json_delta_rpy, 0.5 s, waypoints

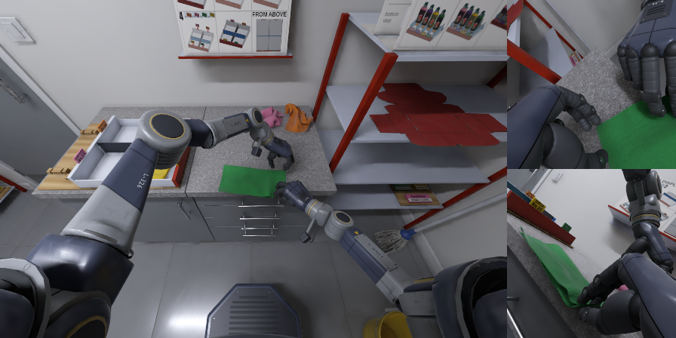R 474 -96 9, 50 46 -73, 54 49 68, 0, tips 15 38 125, 25 52 126, 5 55 126, -10 41 58, -21 40 53. L 576 -103 50, 0 -1 -100, 7 100 -1, 31, tips 15 -24 125, 24 -70 125, 7 -70 125, -10 -40 66, -21 -39 59. Base. Head 0 52. Camera 108 -1 633, 61 0 -79, 0 -100 0

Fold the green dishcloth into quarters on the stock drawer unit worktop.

{"right": {"position": {"x": 0.8, "y": -1.0, "z": -1.8}, "rotation": {"roll": -0.1, "pitch": 0.1, "yaw": -0.1}, "thumb": {"thumb_x": 3.5, "thumb_y": 25.3, "thumb_z": -10.7}, "index": {"index_x": -3.5, "index_y": -12.0, "index_z": -4.9}, "middle": {"middle_x": 0.0, "middle_y": -13.2, "middle_z": -6.4}, "ring": {"ring_x": -0.4, "ring_y": 2.3, "ring_z": -2.1}, "little": {"little_x": 0.1, "little_y": 0.9, "little_z": -1.3}}, "left": {"position": {"x": -12.3, "y": -15.6, "z": -12.5}, "rotation": {"roll": 0.1, "pitch": 0.1, "yaw": -1.0}, "grip": 0.33, "thumb": {"thumb_x": 0.2, "thumb_y": -0.1, "thumb_z": 0.0}, "index": {"index_x": 0.0, "index_y": 0.4, "index_z": 0.0}, "middle": {"middle_x": 0.0, "middle_y": 0.4, "middle_z": 0.0}, "ring": {"ring_x": 0.0, "ring_y": 0.0, "ring_z": 0.1}, "little": {"little_x": 0.5, "little_y": 0.0, "little_z": -0.3}}}
